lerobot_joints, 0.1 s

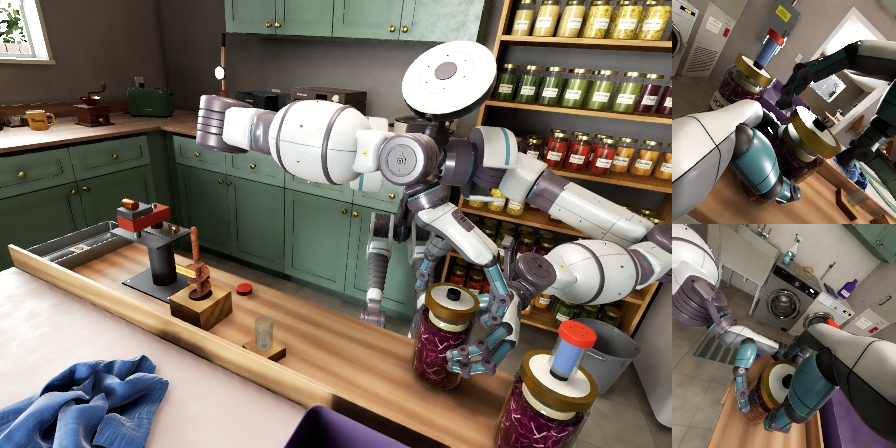R joints -34 135 81 110 98 -54 11, 714 -35 179, 0 0 -100, 57 82 0, 101, tips 21 -3 153, 30 119 154, 6 119 154. L joints 104 52 -82 125 11 -33 144, 718 -35 97, 16 -93 -32, -99 -16 -1, 86, tips 20 -5 153, 28 -112 155, 5 -112 155. Torso joints 286. Camera 1233 -229 532, -91 -4 -41, -7 100 7
{"right_j1.pos": -34.3, "right_j2.pos": 135.1, "right_j3.pos": 81.3, "right_j4.pos": 110.2, "right_j5.pos": 98.4, "right_j6.pos": -53.9, "right_j7.pos": 10.8, "right_grip.pos": 85, "right_thumb_x.pos": 21.2, "right_thumb_y.pos": -2.7, "right_thumb_z.pos": 153.1, "right_index_x.pos": 29.9, "right_index_y.pos": 118.7, "right_index_z.pos": 154.4, "right_middle_x.pos": 5.9, "right_middle_y.pos": 118.9, "right_middle_z.pos": 154.1, "left_j1.pos": 103.8, "left_j2.pos": 52.3, "left_j3.pos": -81.6, "left_j4.pos": 125.3, "left_j5.pos": 11.1, "left_j6.pos": -33.2, "left_j7.pos": 144.3, "left_grip.pos": 73, "left_thumb_x.pos": 19.7, "left_thumb_y.pos": -5.1, "left_thumb_z.pos": 153.2, "left_index_x.pos": 28.4, "left_index_y.pos": -111.6, "left_index_z.pos": 154.6, "left_middle_x.pos": 4.5, "left_middle_y.pos": -112.1, "left_middle_z.pos": 154.9, "t1.pos": 285.5}

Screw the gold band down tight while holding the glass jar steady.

{"right_j1.pos": -39.6, "right_j2.pos": 135.6, "right_j3.pos": 86.7, "right_j4.pos": 104.8, "right_j5.pos": 111.4, "right_j6.pos": -57.7, "right_j7.pos": -15.7, "right_grip.pos": 84, "right_thumb_x.pos": 21.2, "right_thumb_y.pos": -2.1, "right_thumb_z.pos": 153.1, "right_index_x.pos": 29.9, "right_index_y.pos": 118.9, "right_index_z.pos": 154.3, "right_middle_x.pos": 5.7, "right_middle_y.pos": 119.1, "right_middle_z.pos": 154.1, "left_j1.pos": 103.8, "left_j2.pos": 52.5, "left_j3.pos": -81.6, "left_j4.pos": 125.4, "left_j5.pos": 11.1, "left_j6.pos": -33.1, "left_j7.pos": 144.4, "left_grip.pos": 60, "left_thumb_x.pos": 27.0, "left_thumb_y.pos": -45.9, "left_thumb_z.pos": 148.2, "left_index_x.pos": 29.0, "left_index_y.pos": -85.2, "left_index_z.pos": 152.8, "left_middle_x.pos": 5.7, "left_middle_y.pos": -97.6, "left_middle_z.pos": 152.7, "t1.pos": 287.4}
